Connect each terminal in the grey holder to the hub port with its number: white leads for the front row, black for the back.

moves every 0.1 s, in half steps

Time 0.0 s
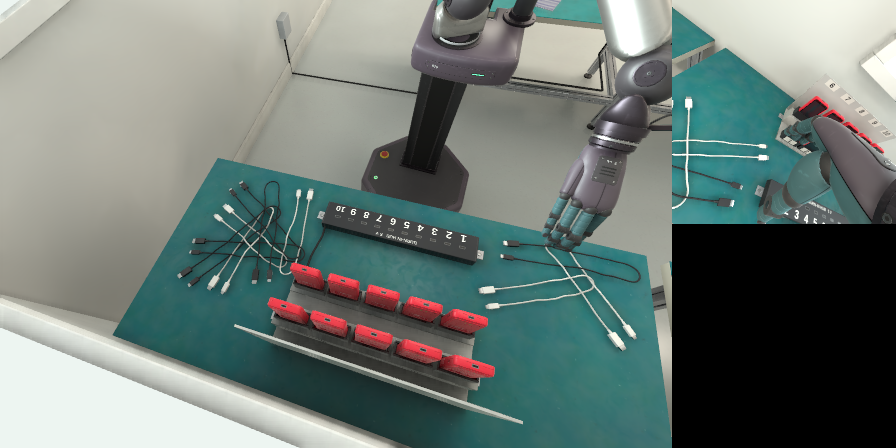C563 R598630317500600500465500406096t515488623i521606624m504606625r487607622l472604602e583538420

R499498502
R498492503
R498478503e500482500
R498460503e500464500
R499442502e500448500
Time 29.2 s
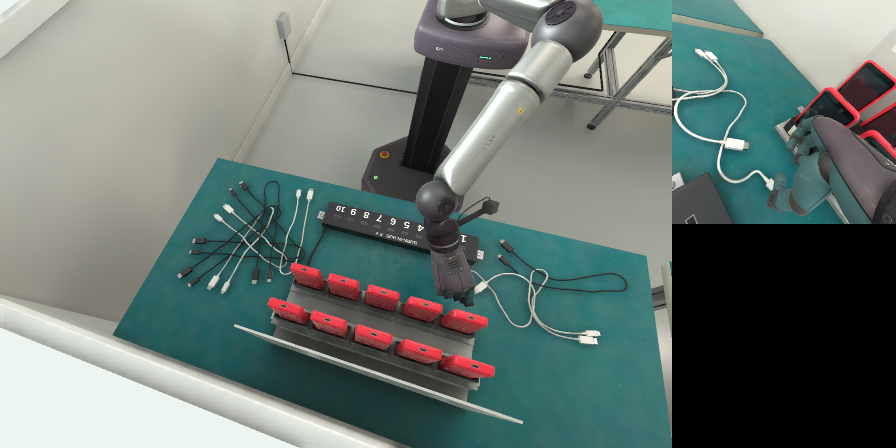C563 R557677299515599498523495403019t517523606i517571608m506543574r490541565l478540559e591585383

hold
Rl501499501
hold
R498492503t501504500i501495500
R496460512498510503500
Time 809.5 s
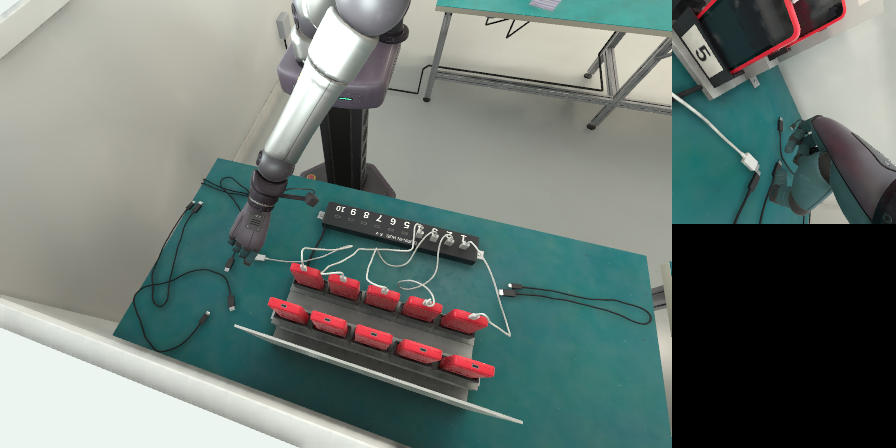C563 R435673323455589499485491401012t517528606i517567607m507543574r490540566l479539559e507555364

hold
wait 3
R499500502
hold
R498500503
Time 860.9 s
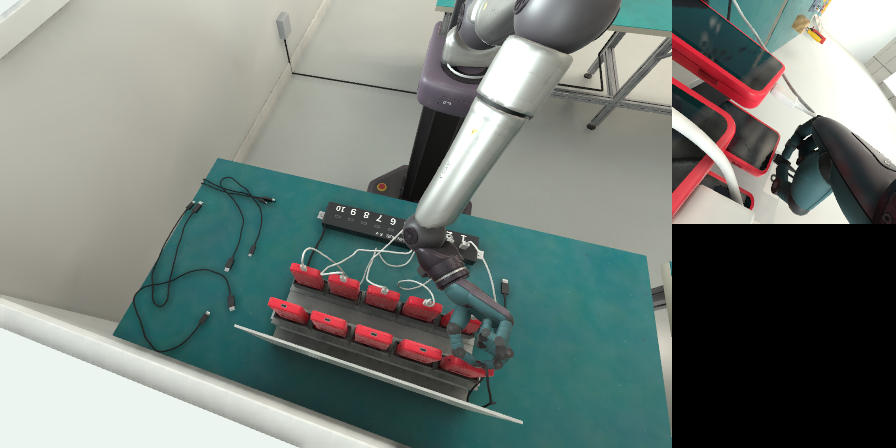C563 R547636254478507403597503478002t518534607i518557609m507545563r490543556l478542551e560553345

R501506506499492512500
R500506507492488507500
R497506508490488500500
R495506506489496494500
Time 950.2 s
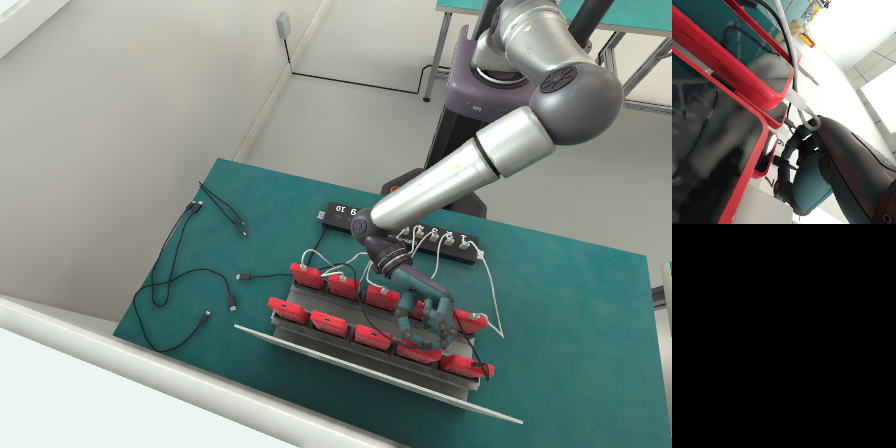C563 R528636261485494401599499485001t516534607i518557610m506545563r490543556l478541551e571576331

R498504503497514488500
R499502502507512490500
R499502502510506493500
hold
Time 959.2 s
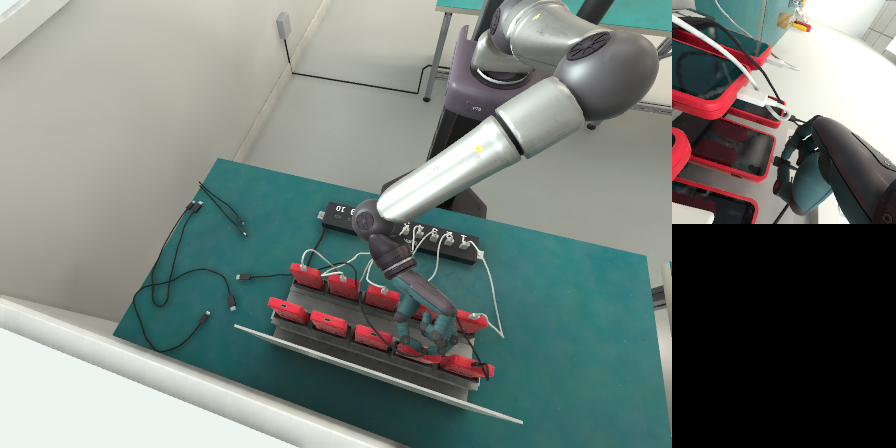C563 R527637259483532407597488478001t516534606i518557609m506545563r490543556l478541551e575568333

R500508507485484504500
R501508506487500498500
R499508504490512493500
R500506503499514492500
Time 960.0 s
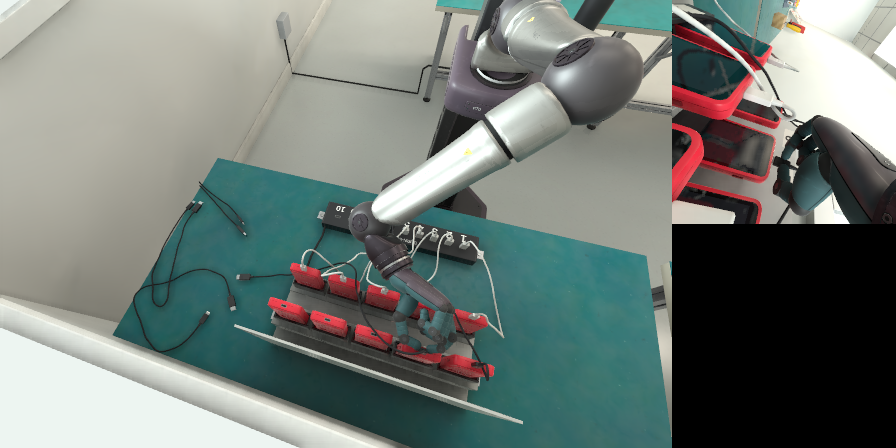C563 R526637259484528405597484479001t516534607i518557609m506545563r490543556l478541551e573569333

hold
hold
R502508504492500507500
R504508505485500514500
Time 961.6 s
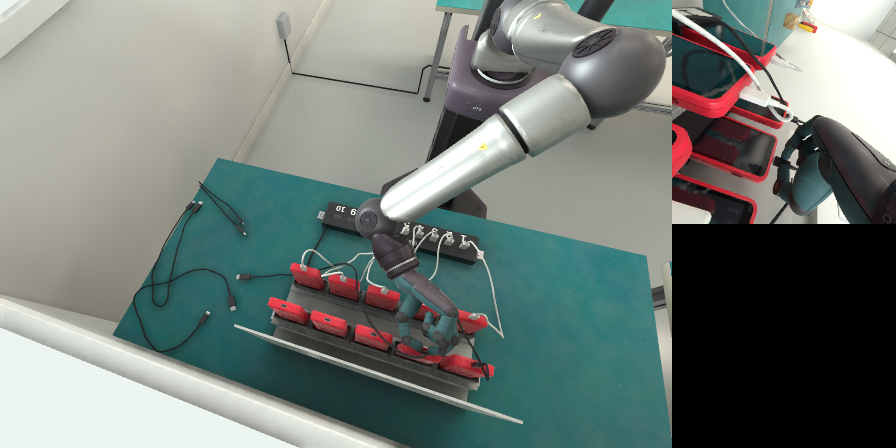C563 R527637259480531407597493477001t516534606i518557609m506545563r490543556l478541551e577567333

R500510507487476508500
R498510509483484503500
R500510507484498498500
R498510506486512492500
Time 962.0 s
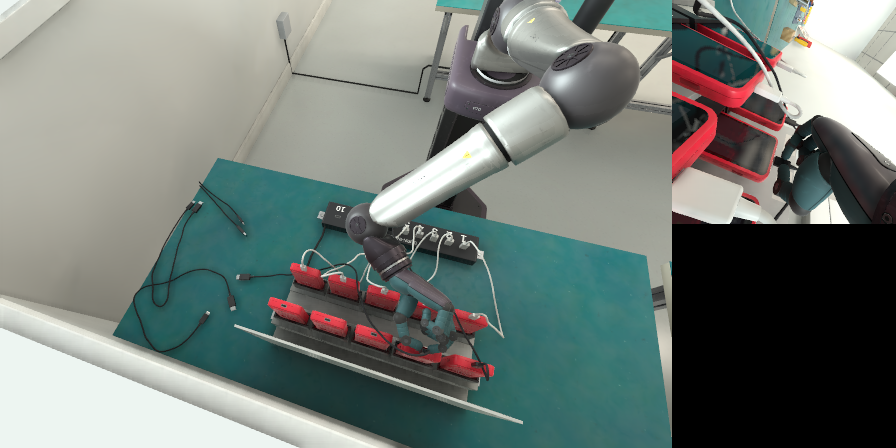C563 R527637259487523403599493485001t516534606i518557610m506545563r490543556l478541551e572570332

R499508504497514490500t505518490
R499508502509512492500
R499508502512506494500
R499508502
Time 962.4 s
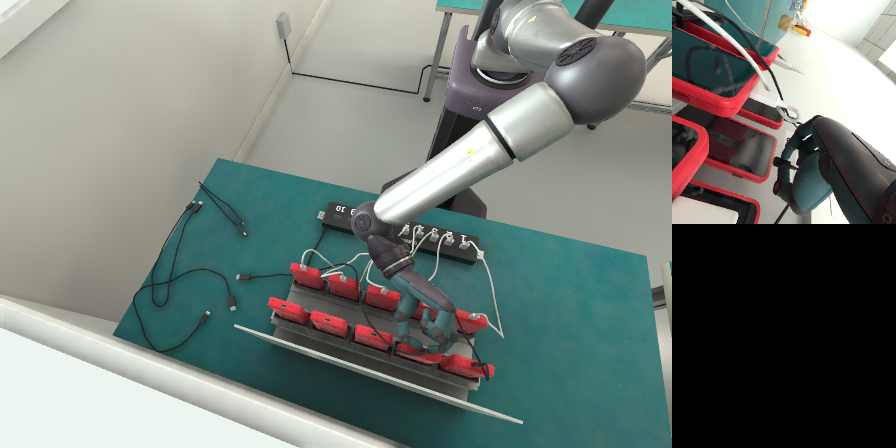C563 R527637259482525405597489479001t516534606i518557609m506545563r490543556l478541551e573569333

hold
hold
hold
R499508504498500499500
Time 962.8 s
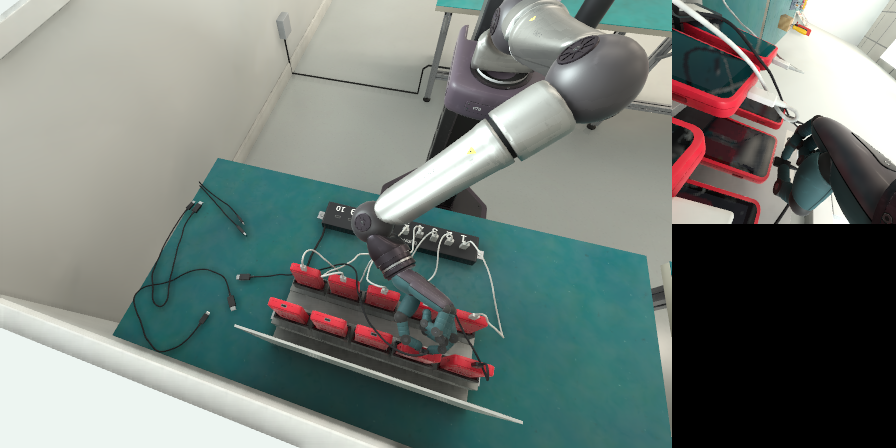C563 R527637259482526405597489479001t516534606i518557609m506545563r490543556l478541551e573568333

R499508504496500499500
R496508505496494492500
R494508505499486487500
R495508504505488484500
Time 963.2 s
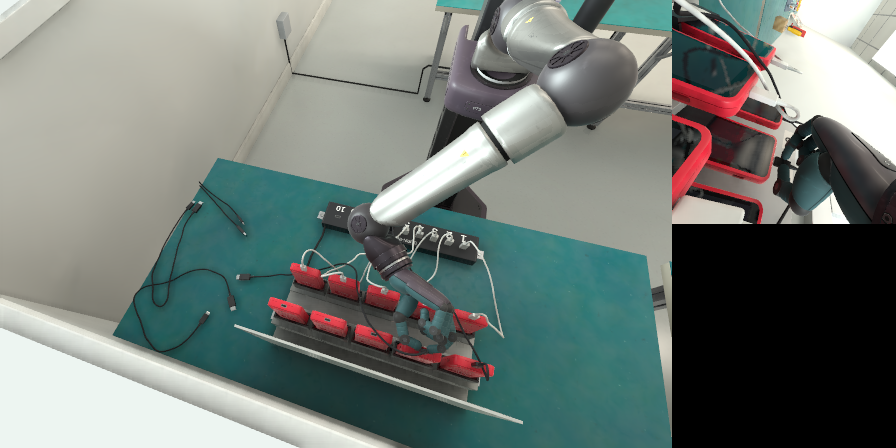C563 R527637259487525404597485483001t516534606i518557609m506545563r490543556l478541551e571570333

R494508501511494486500
R498508499516508492500
R501508498518520499500
R503508500521524505500
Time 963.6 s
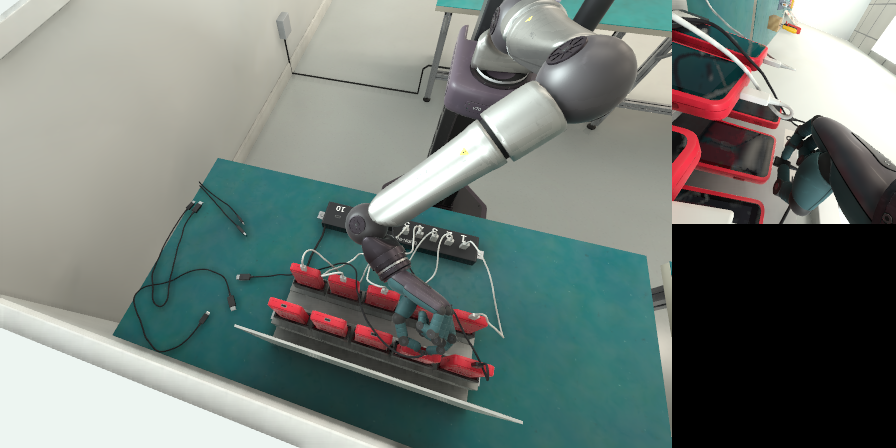C563 R526637259485532407596482478001t516534606i518557609m506545563r490543556l478541551e571569333

R503510500517522510500
R504510501512510514500
R503510502505496516500
R502508504498482516500e497524490
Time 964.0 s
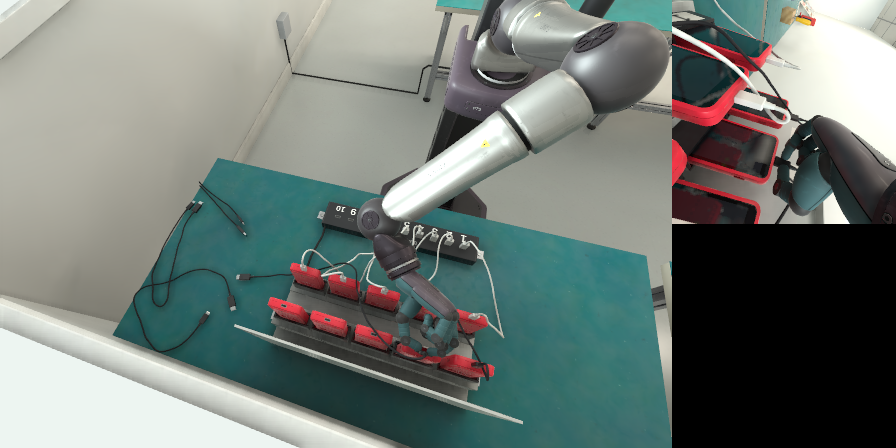C563 R527638259478536409596490473001t516534607i518557609m506545563r490543556l478541551e577565333

R500508507491474513500
R500508507486476509500
R500508507483484503500
R500508507482498497500
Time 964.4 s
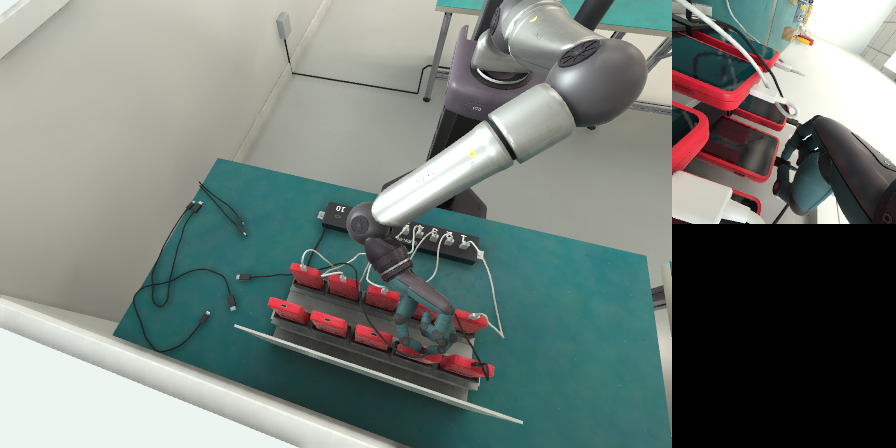C563 R527638259487529405598493484002t516534607i518557609m506545563r490543556l478541551e574569332

R498508506486512492500
R499506504497514490500
R499506502509512492500
R497504500512506494500
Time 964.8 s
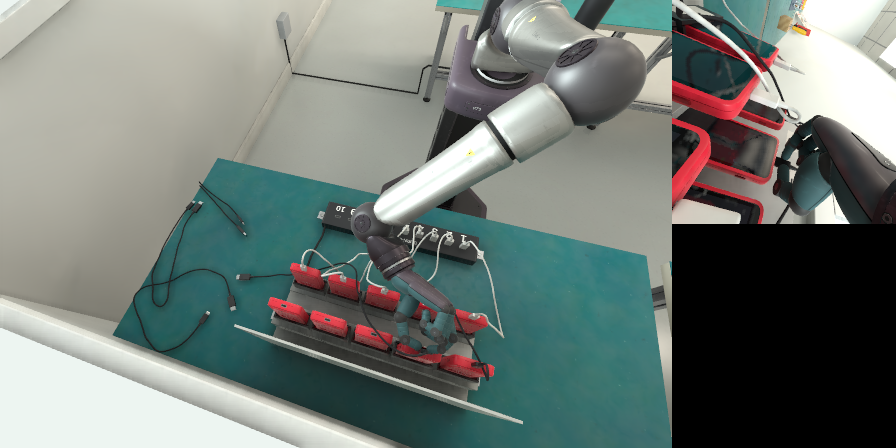C563 R527638259482528406597488479002t516534607i518557609m506545563r490543556l478541551e573569332

hold
R499506502
hold
hold
R498506503503496500500
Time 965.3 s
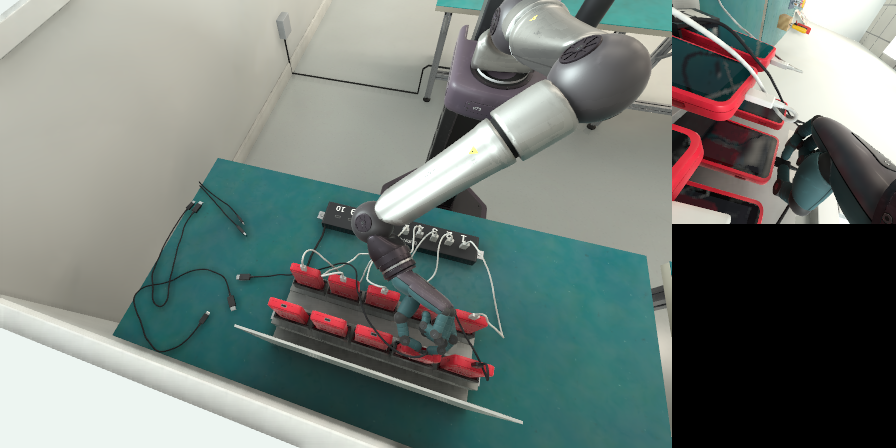C563 R527638259482530406597488478001t516534607i518557609m506545563r490543556l478541551e574568333

R498508503503492500500
R498508503503500500500
R500508503500510500500
R500508503500510500500
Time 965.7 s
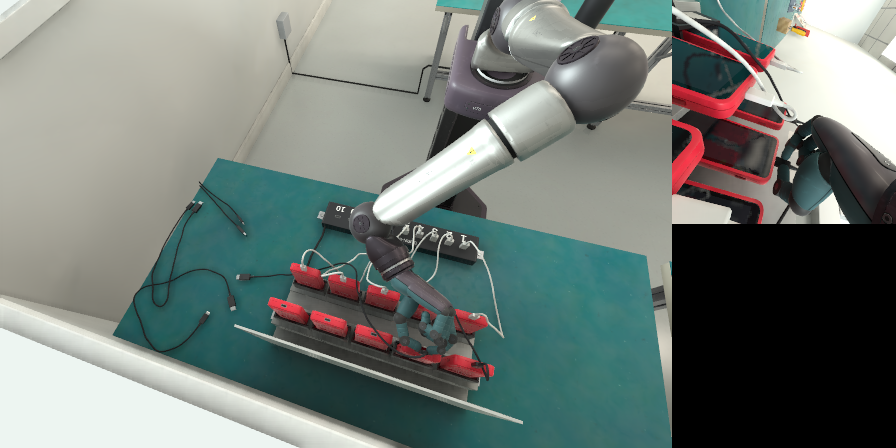C563 R527638259483531406597488478001t516534607i518557609m506545563r490543556l478541551e574568333

R499510504500502500500
hold
hold
hold
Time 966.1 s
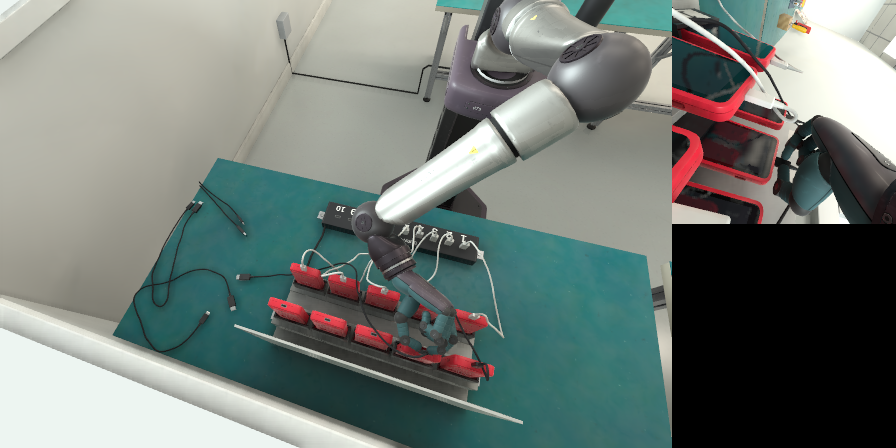C563 R527638259482531406597488477001t516534607i518557609m506545563r490543556l478541551e574568333

hold
R499504502
R500498503500500500500t504514493i504484489
Rt501505498i501494497
R500498503t500499500i500501500
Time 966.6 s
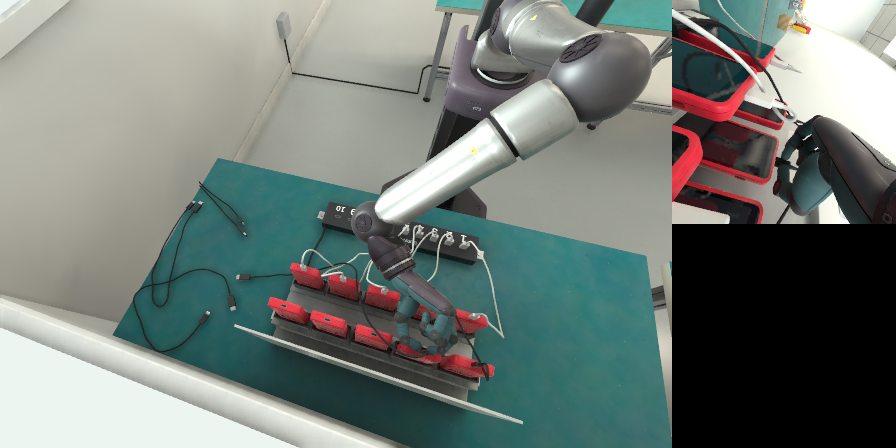C563 R527638259482531407597488478002t516534607i518557609m506545563r490543556l478541551e574568333

Rt500497500i500503500
Rt500494500i499506499
Rt500491501i499511499m500499505r500499502l500499501
Rt501496500i499508499m500498507r500498506l501498505
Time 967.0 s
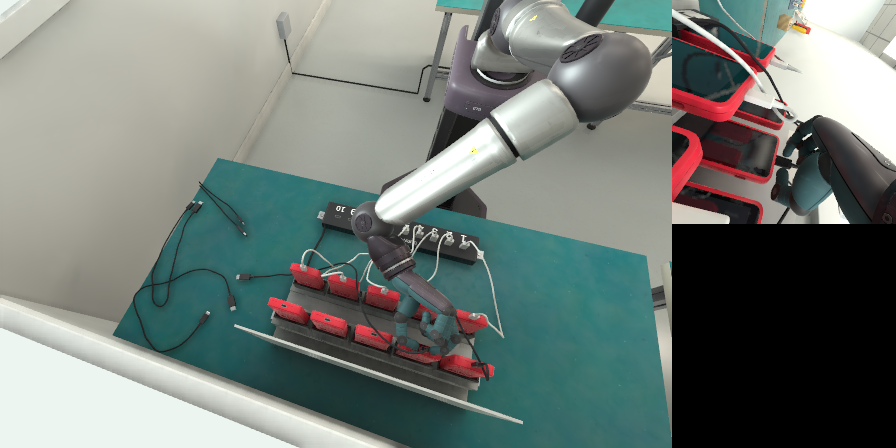C563 R527638259482531406597488478011t516528607i518563609m506544564r490542557l478541551e574568333

Ri500504499m500499507r500499504l500499504
R500498503m500500506r500499503l500499503
R502494514m500501504r500500502l500500502
R504488525
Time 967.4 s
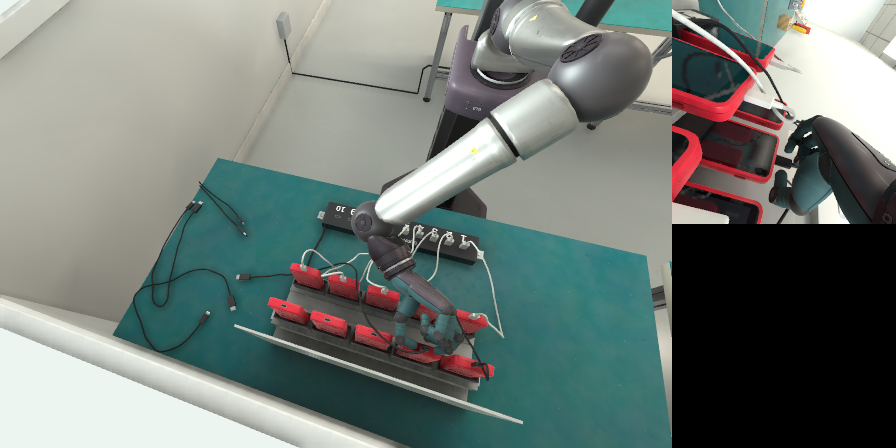C563 R527638259482531406597488478013t517527607i518567608m506543573r490541562l478539556e574568333

R508476543m500500501r500500502l501500502
R510462554m500500501r500500502
R512448561r500500502l500500502
R512444558r500500502l500500502
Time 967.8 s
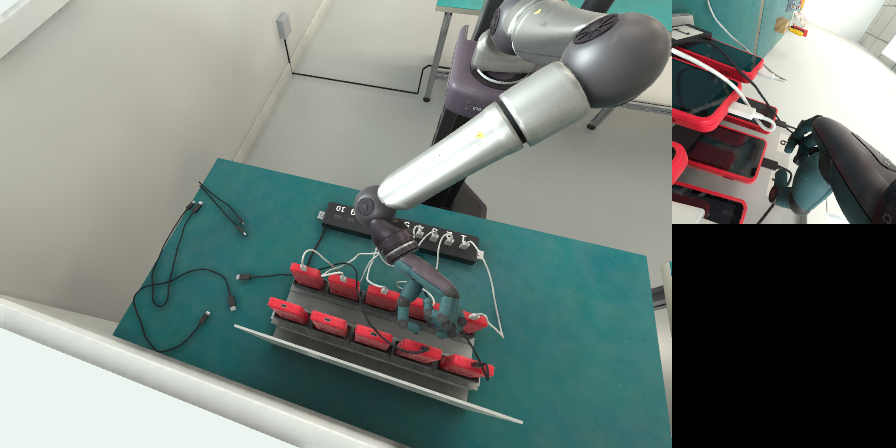C563 R528633266482531406597488477013t517527606i518567608m506544574r490541564l478539558e576562335

R508454543
hold
R502488511
hold
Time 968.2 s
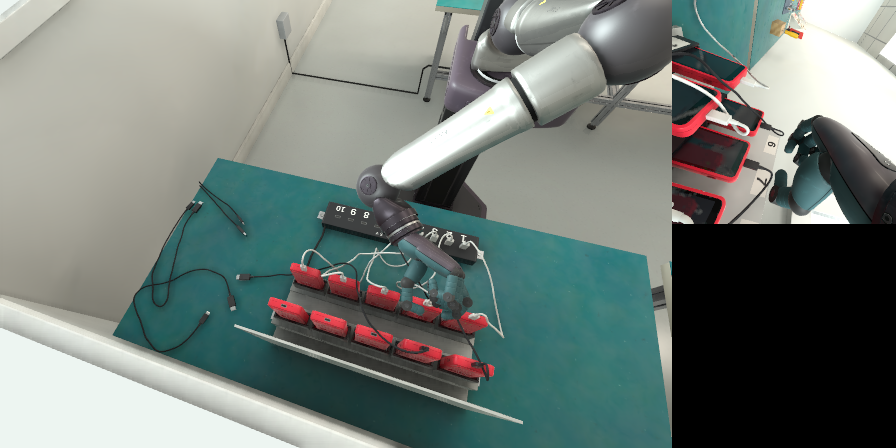C563 R529628271482531406597488478013t517527606i518567608m506544574r490541565l478539560e578557337

hold
R490462510502506494500
R480430517505514486500
R460410528508522476500e506438536
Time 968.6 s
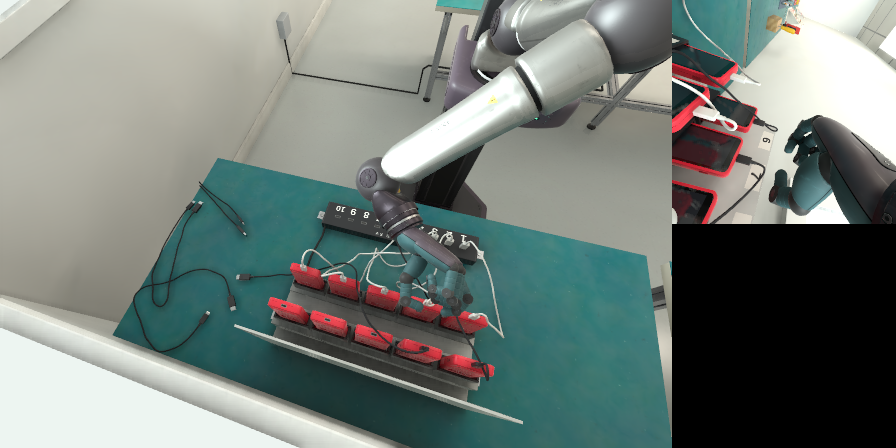C563 R528622272480532408595485474013t517527606i518567608m506544574r490541565l478539560e578554339

R441418536509528467500
R418438541510534463500
R398458544508536462500
R380478548508538462500
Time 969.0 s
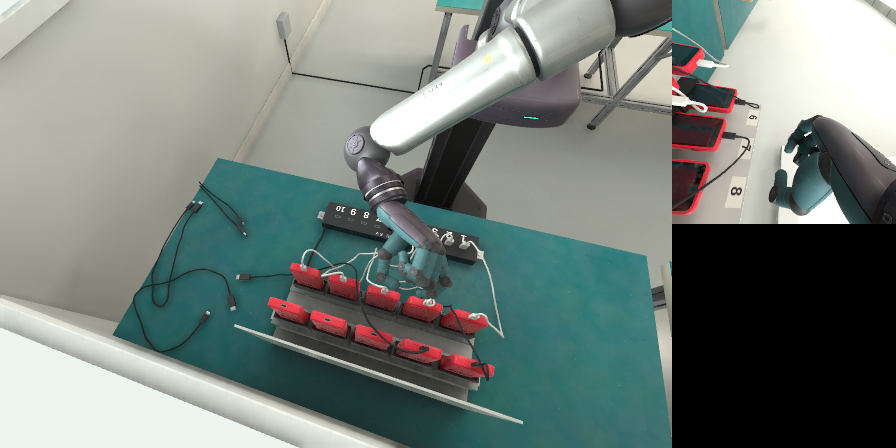C563 R515613278472542414585469457013t517527606i518567608m506544574r490541565l478539560e576547344

R369496553506538462500
R361512554506536465500e421522506
R356524553507536468500
R358536552509534472500
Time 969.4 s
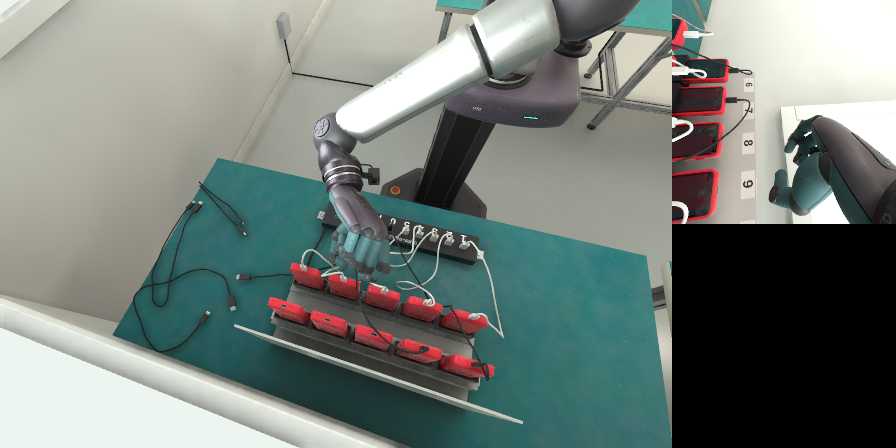C563 R494615286465551421569457441013t517527606i518567608m506544574r490541565l478539560e564549346

R359544550509534474500
R362552550511534478500
R363558548513534482500
R367566546516532485500
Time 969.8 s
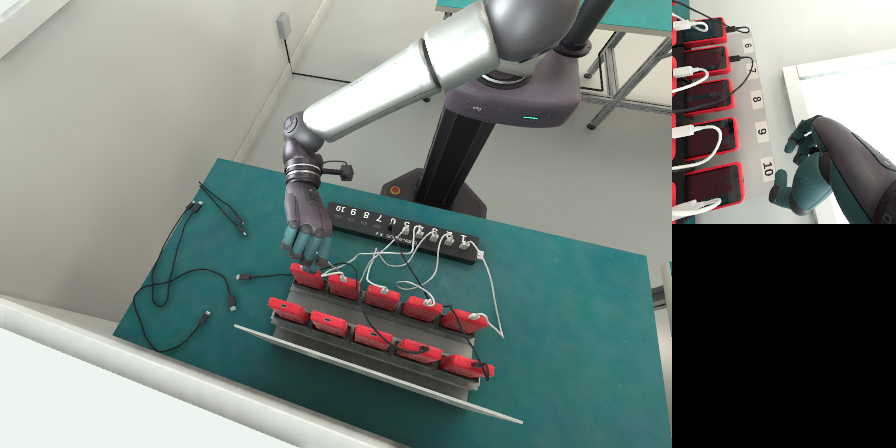C563 R473624294458560431552454428013t517527606i518567608m506544574r490541565l478539560e552555347

R368570544519532487500e433564503
R372576542524534488500
R374580539527534487500
R380588536531536488500
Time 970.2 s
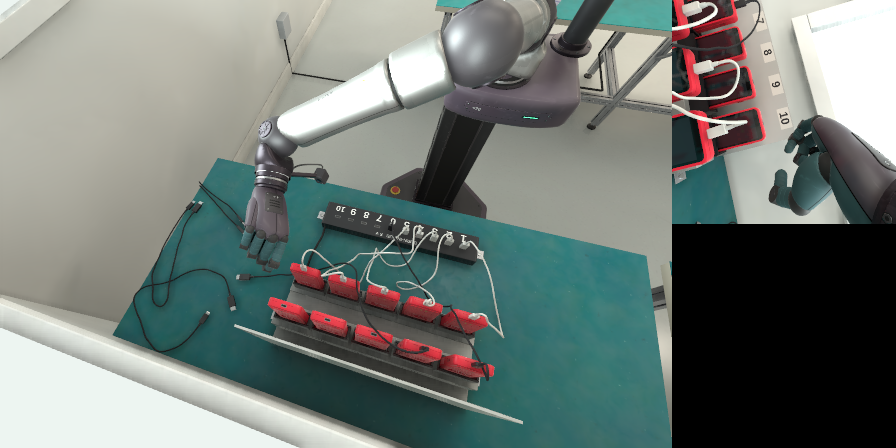C563 R453636300453571447535460415013t517527606i518567608m506544574r490541565l478539560e542565348

R385594535534536488500
R393598531537536487500
R401600527538536486500
R413604523537536483500
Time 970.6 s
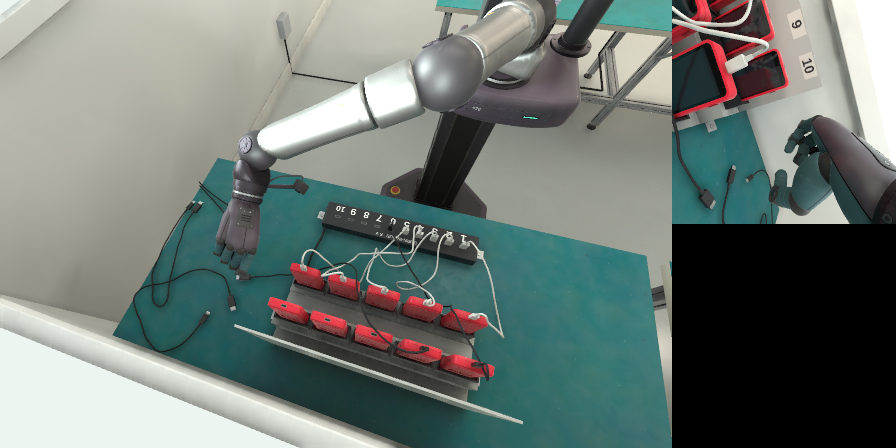C563 R436652306452582470516475405013t517527606i518567608m506544574r490541565l478539560e534576349

R427608518536536484500
R442616515531530485500
R456618510523524489500
R474592505
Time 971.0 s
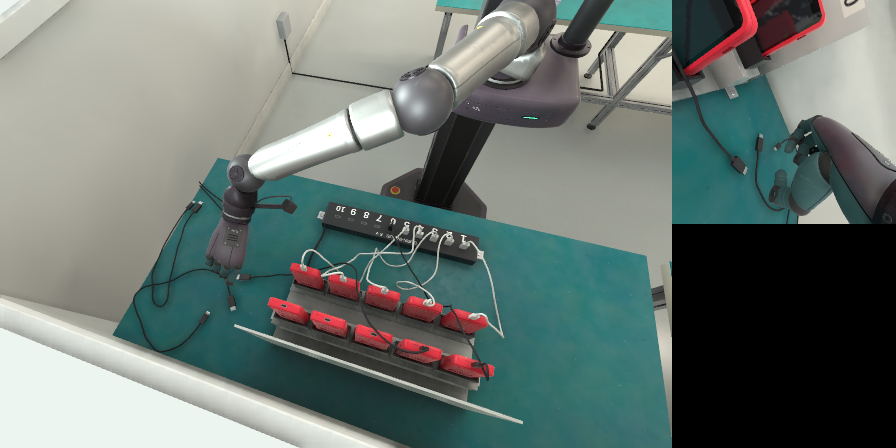C563 R427669309456589491499490401013t517527606i518567608m506544574r490541565l478539560e528590351

R488558503
hold
hold
hold
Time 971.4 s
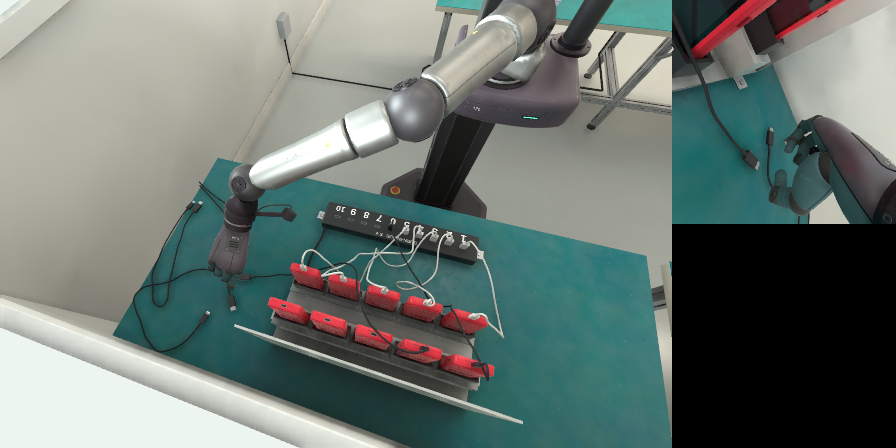C563 R426675309456590493497491400013t517527606i518567608m506544574r490541565l478539560e526595352

hold
hold
hold
R504496501
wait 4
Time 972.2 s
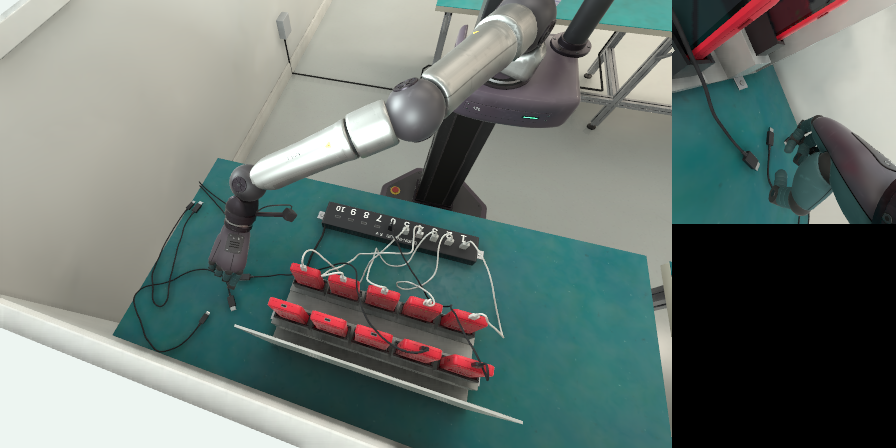C563 R426675309456590493497491400013t517527606i518567608m506544574r490541565l478539560e526595352

R511520498501498513500
R518544499501498523500e529514474
R524566498501498526500e529526471
R523572499501498523500
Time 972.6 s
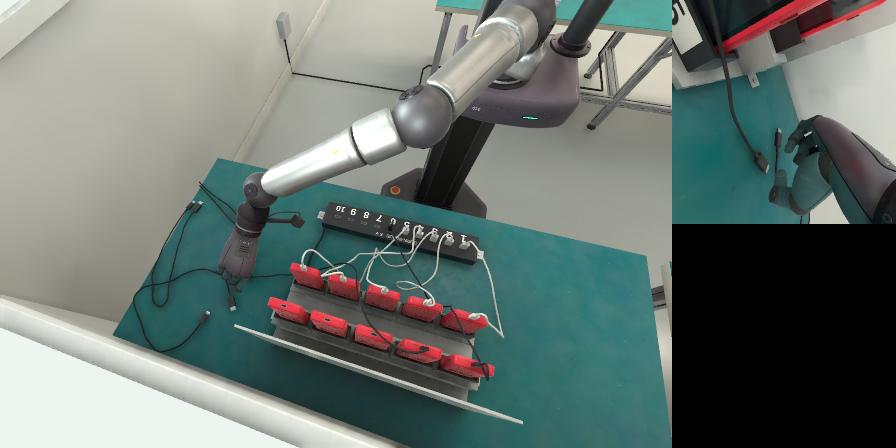C563 R428681308448585493499491400013t517527606i518567608m506544574r490541565l478539560e529597349

R516564502501498516500
R510552503
R506532502
R503518502
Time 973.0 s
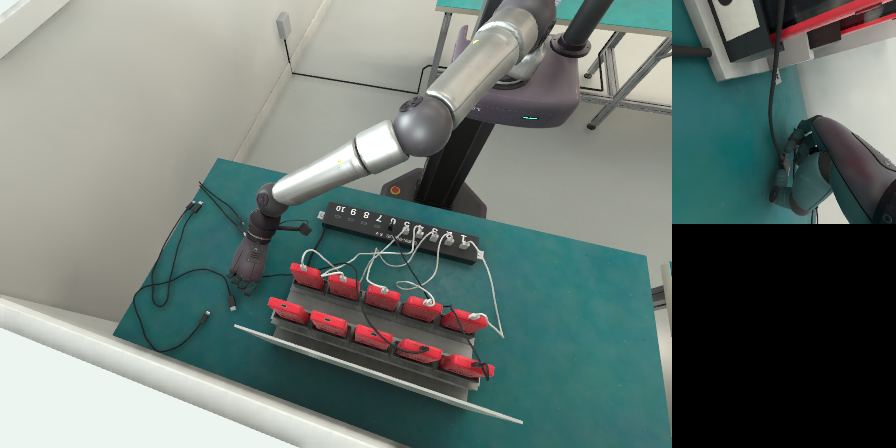C563 R429688309444582493501492400013t516527606i518567608m506544574r490541565l478539560e530601348

hold
Rt501504501i500495500
Rt502504501
Ri500495500
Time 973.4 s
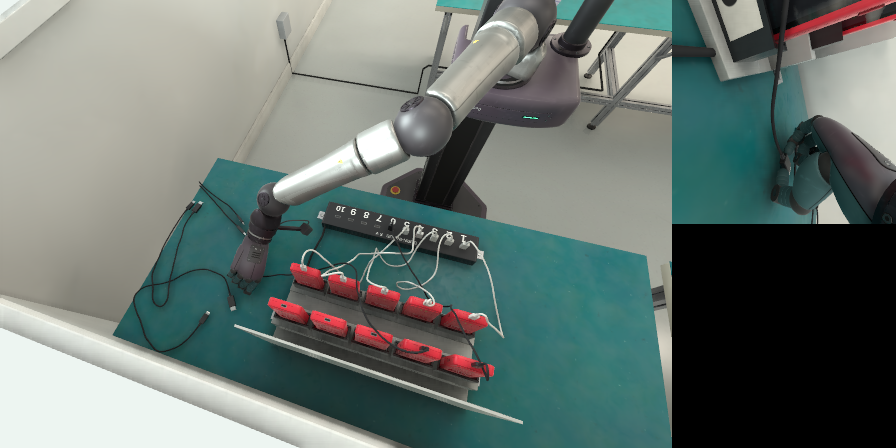C563 R429688309444582493500492400009t516529606i518563608m506544574r490541565l478539560e530602348

Ri501495500
Rt502503501i501495500
Rt502503501i501495500
Rt502504500i500495500
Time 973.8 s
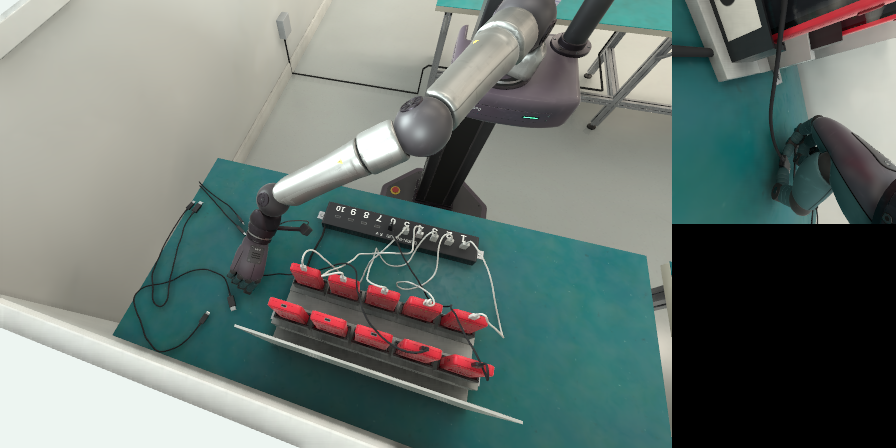C563 R429688308444582493501492400006t516530606i518559608m506544574r490541565l478539560e530602348

Rt502500500i500499500
Rt502503499i500497498m500500498r500500499l501500499
Ri501497498m500500497r500500497l501500497
Rt502504499i501496498m500500497
